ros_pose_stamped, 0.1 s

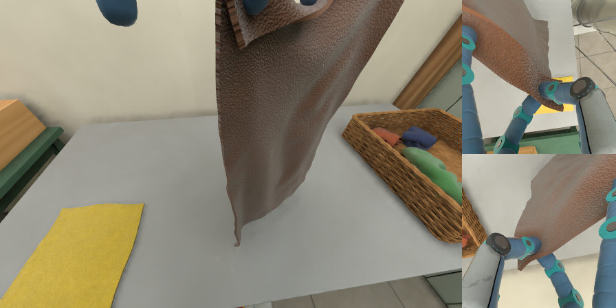R 425 -239 511, 0 0 -100, 85 52 0, 0, tips 0 -7 120, 84 0 118, 0 4 118, -75 0 122. L 302 -36 486, 1 1 -100, -84 -54 -1, 0, tips 0 9 120, 76 0 122, 0 -5 118, -76 0 122. Base. Head -7 46. Camera 156 -10 490, 69 -8 -72, -12 -99 0
right_pose: {position: {x: 0.4246, y: -0.2390, z: 0.5106}, orientation: {x: 0.488, y: 0.873, z: 0.000, w: 0.001}}
right_gripper: {position: 0.0000}
right_thumb: {thumb_x: 0.0000, thumb_y: -0.0065, thumb_z: 0.1200}
right_index: {index_x: 0.0838, index_y: 0.0000, index_z: 0.1183}
right_middle: {middle_x: 0.0000, middle_y: 0.0040, middle_z: 0.1178}
right_ring: {ring_x: -0.0752, ring_y: 0.0000, ring_z: 0.1221}
left_pose: {position: {x: 0.3016, y: -0.0361, z: 0.4859}, orientation: {x: -0.877, y: 0.480, z: -0.002, w: 0.005}}
left_gripper: {position: 0.0000}
left_thumb: {thumb_x: 0.0000, thumb_y: 0.0086, thumb_z: 0.1198}
left_index: {index_x: 0.0758, index_y: 0.0000, index_z: 0.1217}
left_middle: {middle_x: 0.0000, middle_y: -0.0048, middle_z: 0.1180}
left_ring: {ring_x: -0.0757, ring_y: 0.0000, ring_z: 0.1218}
base: {forward: 0.0000, left: 0.0000, turn_left: 0.000}
head: {pan: -0.120, tilt: 0.801}

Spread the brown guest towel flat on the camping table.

right_pose: {position: {x: 0.4293, y: -0.2353, z: 0.5052}, orientation: {x: 0.488, y: 0.873, z: 0.006, w: 0.003}}
right_thumb: {thumb_x: 0.0000, thumb_y: 0.0100, thumb_z: 0.1074}
right_index: {index_x: 0.0849, index_y: 0.0000, index_z: 0.1179}
right_middle: {middle_x: 0.0000, middle_y: -0.0176, middle_z: 0.1001}
right_ring: {ring_x: -0.0755, ring_y: 0.0000, ring_z: 0.1221}
left_pose: {position: {x: 0.3064, y: -0.0324, z: 0.4807}, orientation: {x: -0.877, y: 0.480, z: -0.008, w: 0.012}}
left_thumb: {thumb_x: 0.0000, thumb_y: -0.0078, thumb_z: 0.1082}
left_index: {index_x: 0.0758, index_y: 0.0000, index_z: 0.1221}
left_middle: {middle_x: 0.0000, middle_y: 0.0178, middle_z: 0.0992}
left_ring: {ring_x: -0.0753, ring_y: 0.0000, ring_z: 0.1219}
head: {pan: -0.119, tilt: 0.799}
